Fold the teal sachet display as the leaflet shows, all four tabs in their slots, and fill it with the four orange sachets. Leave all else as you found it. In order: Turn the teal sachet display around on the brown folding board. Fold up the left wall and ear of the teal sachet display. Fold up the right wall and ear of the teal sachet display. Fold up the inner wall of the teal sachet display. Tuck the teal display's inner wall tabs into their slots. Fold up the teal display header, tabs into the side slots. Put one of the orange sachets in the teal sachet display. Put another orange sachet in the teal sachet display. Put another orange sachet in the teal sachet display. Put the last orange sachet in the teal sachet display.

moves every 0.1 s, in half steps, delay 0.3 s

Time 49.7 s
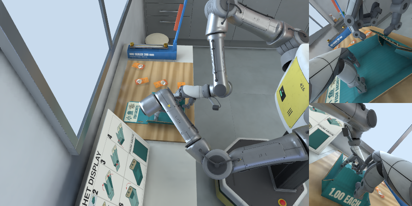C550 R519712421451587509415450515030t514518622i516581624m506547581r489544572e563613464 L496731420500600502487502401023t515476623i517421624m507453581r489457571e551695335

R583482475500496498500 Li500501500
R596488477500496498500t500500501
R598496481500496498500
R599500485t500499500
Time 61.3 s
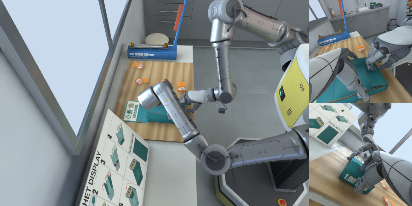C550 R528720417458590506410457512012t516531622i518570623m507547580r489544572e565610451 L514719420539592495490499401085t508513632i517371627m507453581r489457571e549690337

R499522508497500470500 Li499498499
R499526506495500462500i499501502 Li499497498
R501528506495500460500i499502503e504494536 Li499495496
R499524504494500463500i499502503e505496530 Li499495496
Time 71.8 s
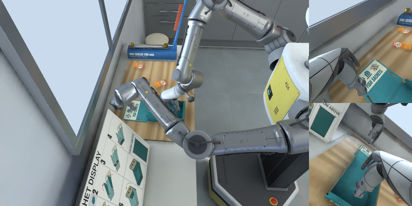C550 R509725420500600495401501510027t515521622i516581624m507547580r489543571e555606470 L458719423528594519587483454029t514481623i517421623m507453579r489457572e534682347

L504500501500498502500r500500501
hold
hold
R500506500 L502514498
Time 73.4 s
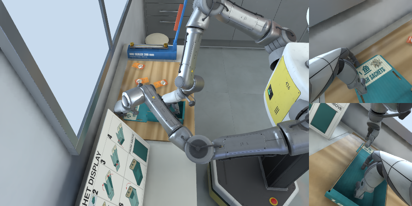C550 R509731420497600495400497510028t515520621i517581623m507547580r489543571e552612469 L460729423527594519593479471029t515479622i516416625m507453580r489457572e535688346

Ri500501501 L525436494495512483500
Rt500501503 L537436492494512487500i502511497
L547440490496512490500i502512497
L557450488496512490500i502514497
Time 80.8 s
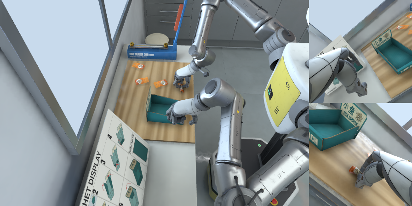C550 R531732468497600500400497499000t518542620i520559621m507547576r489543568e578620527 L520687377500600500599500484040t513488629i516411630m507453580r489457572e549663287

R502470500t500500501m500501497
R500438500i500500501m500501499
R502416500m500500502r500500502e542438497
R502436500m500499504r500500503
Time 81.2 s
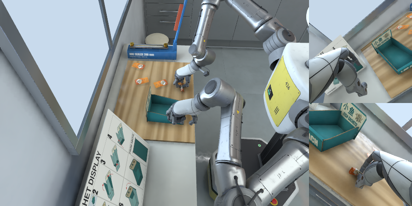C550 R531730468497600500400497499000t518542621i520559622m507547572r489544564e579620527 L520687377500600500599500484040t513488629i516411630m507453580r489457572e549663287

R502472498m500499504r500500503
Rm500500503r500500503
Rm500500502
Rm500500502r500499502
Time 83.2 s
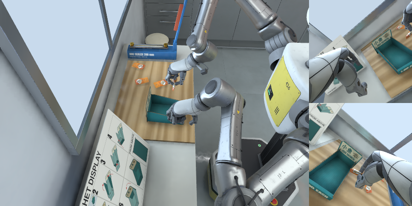C550 R516698439488599502401488509000t518541622i519561624m507546578r489543570e574597503 L520687377500600500599500484040t513488629i516411630m507453580r489457572e549663287

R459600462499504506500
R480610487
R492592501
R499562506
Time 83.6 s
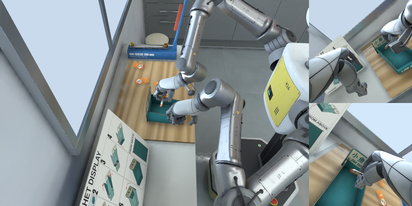C550 R501711423484599503402484515000t518541622i519561624m507546578r489543570e558606482 L520687376500600500599500484040t513488629i516411630m507453580r489457572e549663287

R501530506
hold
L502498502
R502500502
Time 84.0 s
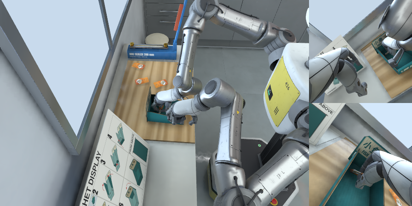C550 R499727422483598503403483515000t518541622i519561624m507546578r489543570e550620477 L520687377500600500599500484040t513488629i516411630m507453580r489457572e549663287

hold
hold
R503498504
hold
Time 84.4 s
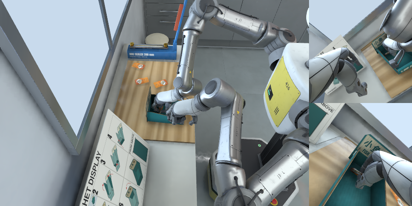C550 R499728422483598503403482515000t518541622i519561624m507546578r489543570e549621477 L520687377500600500599500484040t513488629i516411630m507453580r489457572e549663287

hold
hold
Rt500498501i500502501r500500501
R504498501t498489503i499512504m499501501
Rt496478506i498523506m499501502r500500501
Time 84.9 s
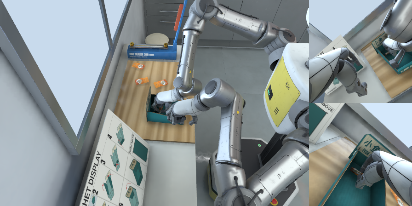C550 R499728423482598503403482515000t518541622i519561624m507546578r489543570e549621477 L520687377500600500599500484040t513488629i516411630m507453580r489457572e549663287

Rt496477506i498524505r500500501
Rt497482503m500500501
Rt498489500
Rt498489499
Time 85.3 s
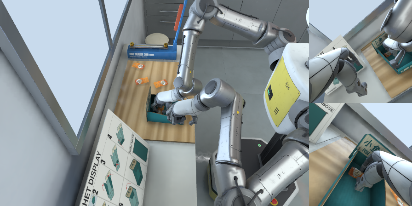C550 R500728423482598503403482515015t516530626i518574628m506547579r489543571e549621477 L520687377500600500599500484040t513488629i516411630m507453580r489457572e549663287

Rt498490499
R504502501t499491499
R506502501t499492499
R508500501t499492500
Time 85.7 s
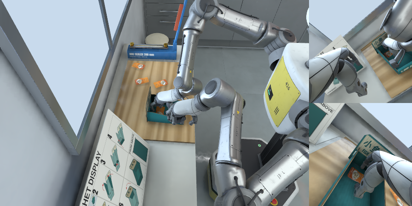C550 R499727423482598503403482515035t514517628i517589630m506547580r489543571e549621477 L520687377500600500599500484040t513488629i516411630m507453580r489457572e549663287

R508498501t499493500
R510494500
R512490500t499496500
R514470500500508500500t500502501e507478493
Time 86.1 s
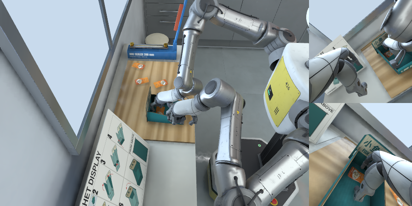C550 R500728423483598503403482515042t513510627i517589630m506547580r489543571e549621477 L520687377500600500599500484040t513488629i516411630m507453580r489457572e549663287

R518438499498524498500t501507502e516456487
R523414504497538496500t501508502
R528408520495544495500
R525428548495544493500t500502500
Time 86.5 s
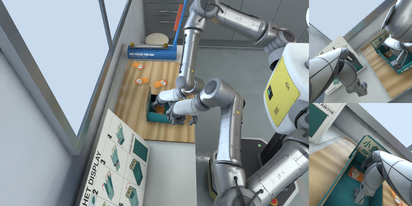C550 R502726422483598503403482515048t512504627i517589630m506547580r489543571e550619477 L520687377500600500599500484040t513488629i516411630m507453580r489457572e549663287

R515466587497542492500
R505498611497542492500
R499514620497542494500
R492520617497542494500
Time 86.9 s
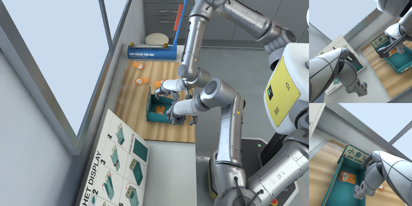C550 R507709427486599504411486544040t513512629i517589630m506547580r489543571e556608478 L520687376500600500599500484040t513488629i516411630m507453580r489457572e549663287

R488526616497542494500e507526554
R483532613497540494500e506530548
R481534611497540496500e504534544
R483548598497540496500
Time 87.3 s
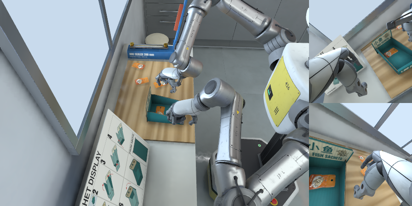C550 R506710450492600504427491568040t513512629i517589630m506547580r489543571e559610492 L520687377500600500599500484040t513488629i516411630m507453580r489457572e549663287

R486568571497542494500
R493568542499534496500
R499538516500518498500
hold
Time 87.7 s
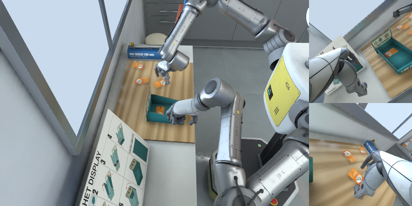C550 R502718472497600503450496586040t513512629i517589630m506547580r489543571e560616502 L520687377500600500599500484040t513488629i516411630m507453580r489457572e549663287

hold
R502496500
hold
hold
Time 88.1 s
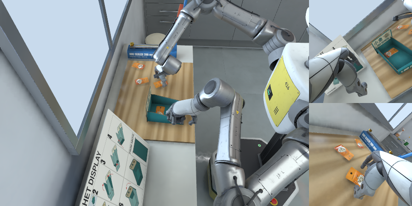C550 R501727477500600502464498593040t513512629i517589630m506547580r489543571e557624502 L520687377500600500599500484040t513488629i516411630m507453580r489457572e549663287

R500498498
hold
hold
hold
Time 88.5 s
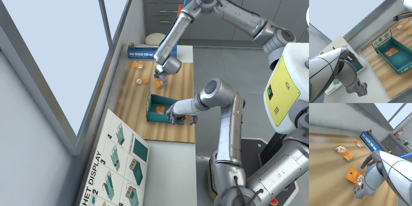C550 R501727477500600503464497593040t513512629i517589630m506547580r489543571e557624502 L520687377500600500599500484040t513488629i516411630m507453580r489457572e549663287

R502516500t501503496i500497496
R502530500t502507493i500494493
R502528502t502509494i500491494
R502514502t502510497i501491497
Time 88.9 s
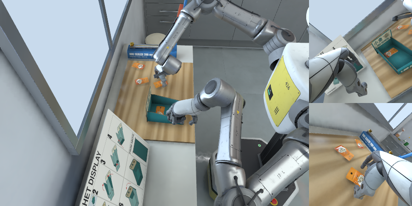C550 R501727477499600503463497593039t513512629i517588630m506547580r489543571e557624502 L520687377500600500599500484040t513488629i516411630m507453580r489457572e549663287

Ri501490500
Rt501507500i501490500
Rt501507500i501489500
Rt501507500i501493500
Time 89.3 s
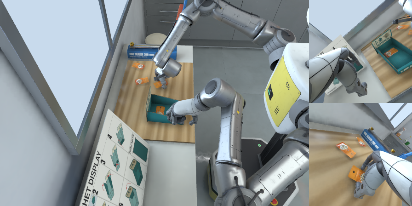C550 R501731476500600502463498593028t515519622i517579623m506547580r489543571e556627501 L520687377500600500599500484040t513488629i516411630m507453580r489457572e549663287

Rt501508500
Rt501509500i500495500
R503504495t500504500
Rt501504500
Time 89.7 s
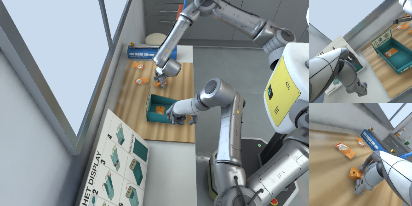C550 R501731477499600503464497593015t516528622i518571624m507547580r489543571e556627501 L520687377500600500599500484040t513488629i516411630m507453580r489457572e549663287

R504504497t501504501i501494500
R504504497
Rt500502500
Rt500503499i501494498
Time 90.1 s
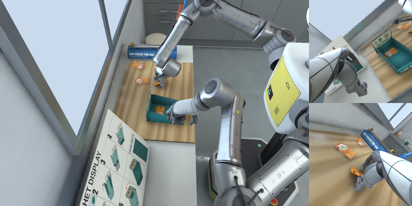C550 R501731477499600503464497593009t517534622i518571624m507547580r489543571e555627501 L520687377500600500599500484040t513488629i516411630m507453580r489457572e549663287

R503504495t501508497i502490496m500500497r500500497
Rt501511496i502487494
Rt500509497i501490496m500500496r500500497
R502496500t500505499i501495499m500500497r500500497
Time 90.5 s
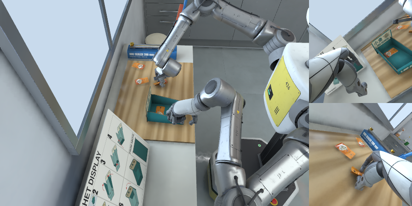C550 R501731477499600503464497593004t518538622i518568624m507547580r489543571e556626501 L520687377500600500599500484040t513488629i516411630m507453580r489457572e549663287

R502484502t499502500i500498500m500500497r500500497
R502468502t500501500i500499500m500500497r500500497
R502438500i500499500m500500497r500501497
R502418500t500500501i500500501m500501497
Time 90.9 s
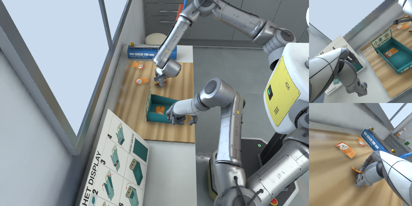C550 R501732477500600503463497593000t519543621i519562621m507547575r489544567e555627501 L520687377500600500599500484040t513488629i516411630m507453580r489457572e549663287

R502436500t500499501i500501501m500501500r500501500
R502472500m500500502r500500502
Rm500499504r500500503
Rr500499503
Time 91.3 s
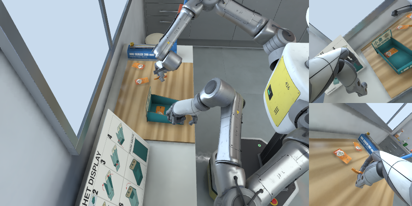C550 R501719477499600503463497593000t518543622i519562623m507548571r489544564e559620503 L520687377500600500599500484040t513488629i516411630m507453580r489457572e549663287

Ri500499500m500500503
Rr500500502
R504498501t500499500m500500502r500500502
R504498501m500500502
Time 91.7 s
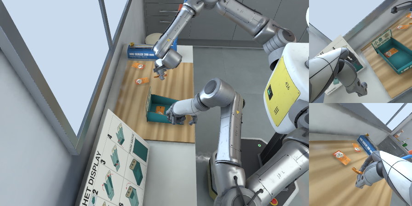C550 R501718477500600503463497593000t518542622i519563623m507547575r489544567e560619503 L520687377500600500599500484040t513488629i516411630m507453580r489457572e549663287

R504498501
Rr500500501
Rm500500501
hold
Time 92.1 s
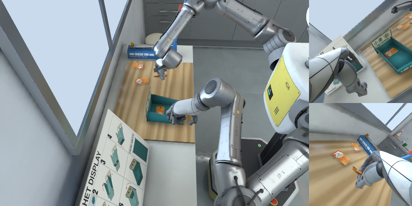C550 R501718477500600503463497593000t518541622i519563623m507547578r489544569e560619503 L520687377500600500599500484040t513488629i516411630m507453580r489457572e549663287

R513488480500488500500
R533472444498468498500e510470488
R548458415497454496500
R555454405497448496500
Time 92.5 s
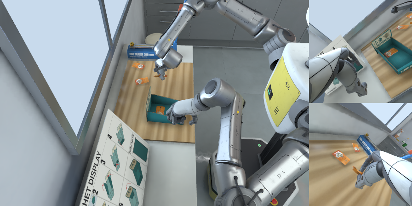C550 R501717477500600503463497593000t518541622i519563623m507547578r489544570e560618503 L520687377500600500599500484040t513488629i516411630m507453580r489457572e549663287

R552454404497446494500
R551456406495446495500
R540464404495446495500
R521474401495446495500e496484474
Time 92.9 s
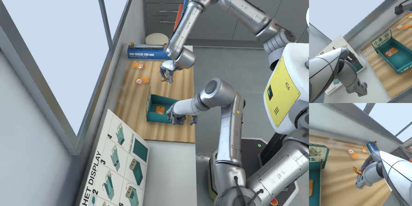C550 R511710460501600501435499576000t518541622i519563623m507547579r489544570e563611501 L520687377500600500599500484040t513488629i516411630m507453580r489457572e549663287

R498488397495446495500e482498465
R476502397495446495500
R470526408495452495500
R473554428495464497500
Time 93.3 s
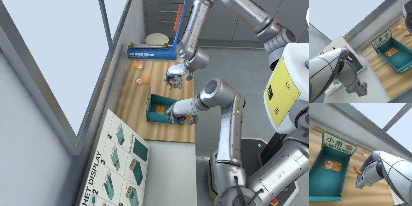C550 R518704442504600500414503550000t518541622i519563623m507547579r489544570e565605497 L520687377500600500599500484040t513488629i516411630m507453580r489457572e549663287

R486580454496478499500
R496594478
R503588495e468554481
R504568501e477542486
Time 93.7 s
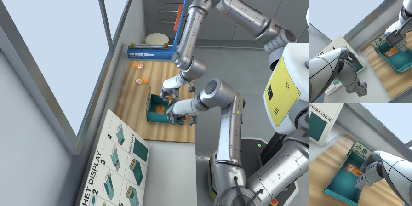C550 R513708424508600500402507520000t518541622i519563623m507547579r489544570e558610489 L520687377500600500599500484040t513488629i516411630m507453580r489457572e549663287

R504540501e486528492
R504516501e493516497
Re498504500
hold
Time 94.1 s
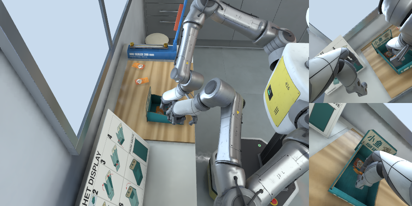C550 R512727421508600499402508515000t518541622i519563623m507547579r489544570e551620484 L520687377500600500599500484040t513488629i516411630m507453580r489457572e549663287

hold
hold
hold
R500500502
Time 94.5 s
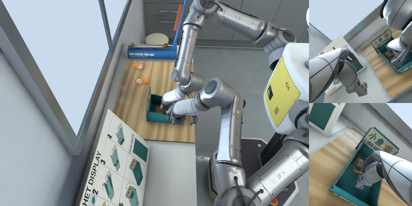C550 R513728421507600499401507515000t518541622i519563623m507547579r489544570e551622484 L520687377500600500599500484040t513488629i516411630m507453580r489457572e549663287

R500500502500498500500
hold
hold
Ri499500500
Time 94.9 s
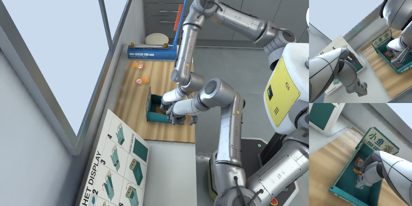C550 R512728421507600499401508515000t518541622i519563623m507547579r489544570e551622484 L520687377500600500599500484040t513488629i516411630m507453580r489457572e549663287

Rt499494503i499506503m500500501r500500501
R500498502t497482506i498517506
Rt496478505i498523505m500500501r500500501
Rt497481503i499518503m500500501
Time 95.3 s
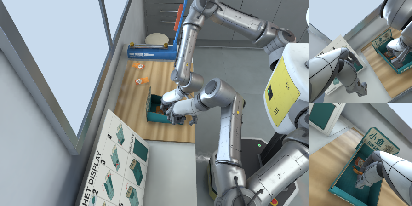C550 R512728421508600499401508515000t518541622i519563623m507547579r489544570e551622484 L520687377500600500599500484040t513488629i516411630m507453580r489457572e549663287

Rt497486501i499509501
Rt499491500
Rt499494500
Rt500499500
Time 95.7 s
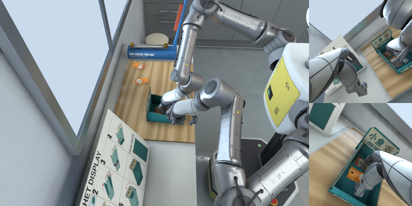C550 R512728421508600499401508515034t514517628i517587630m507547580r489544571e551622484 L520687377500600500599500484040t513488629i516411630m507453580r489457572e549663287

Rt500501500
R500498502
R498498502
R496494503
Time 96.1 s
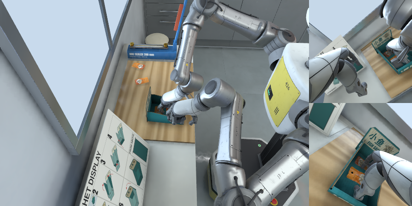C550 R512728421508600499401508515040t513511629i516589630m507547580r489544571e551622484 L520687377500600500599500484040t513488629i516411630m507453580r489457572e549663287

R494490501
R494480501500504500500
R490450502500514502500
R487418506501526504500
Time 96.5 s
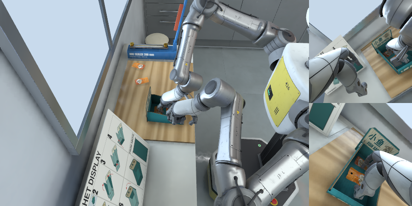C550 R511727421508600499401508515039t513513628i516589630m507547580r489544571e551622484 L520687377500600500599500484040t513488629i516411630m507453580r489457572e549663287

R486400525503536504500
R489406551502540502500
R494432584502538502500
R495462612503536504500e536476555
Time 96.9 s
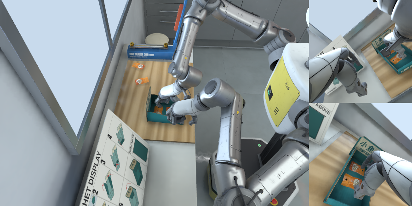C550 R509718421506600499403506524039t513513628i516589630m507547580r489544571e553617484 L520687377500600500599500484040t513488629i516411630m507453580r489457572e549663287

R482490621505536503500
R463506616504538501500
R443522605504538501500
R430534599505538503500
